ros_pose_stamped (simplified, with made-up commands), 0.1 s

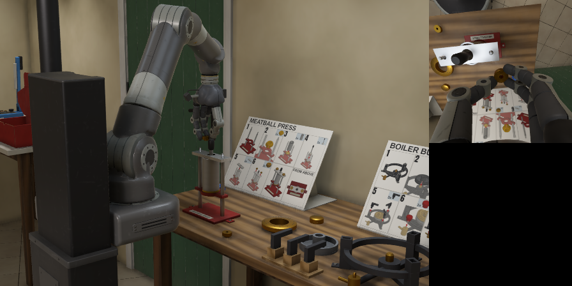R 579 335 263, 1 1 -100, 11 99 1, 13, tips 0 -19 174, 30 14 177, 0 17 177, -30 95 176. Base. Camera -640 -1217 654, 61 76 -21, 78 -62 0
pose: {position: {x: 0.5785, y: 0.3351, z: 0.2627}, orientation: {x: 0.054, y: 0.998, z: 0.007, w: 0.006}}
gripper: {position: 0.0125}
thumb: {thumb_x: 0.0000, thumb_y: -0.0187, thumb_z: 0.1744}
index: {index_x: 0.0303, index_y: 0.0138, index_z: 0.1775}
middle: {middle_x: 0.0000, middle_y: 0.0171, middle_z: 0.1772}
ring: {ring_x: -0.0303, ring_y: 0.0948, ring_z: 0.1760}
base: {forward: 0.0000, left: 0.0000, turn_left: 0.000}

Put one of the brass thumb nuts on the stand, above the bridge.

pose: {position: {x: 0.5665, y: 0.2897, z: 0.2965}, orientation: {x: 0.180, y: 0.984, z: 0.001, w: 0.007}}
gripper: {position: 0.0000}
thumb: {thumb_x: 0.0000, thumb_y: 0.0081, thumb_z: 0.1614}
index: {index_x: 0.0303, index_y: -0.0089, index_z: 0.1667}
middle: {middle_x: 0.0000, middle_y: -0.0055, middle_z: 0.1673}
ring: {ring_x: -0.0303, ring_y: 0.0947, ring_z: 0.1760}
base: {forward: 0.0001, left: 0.0000, turn_left: 0.000}
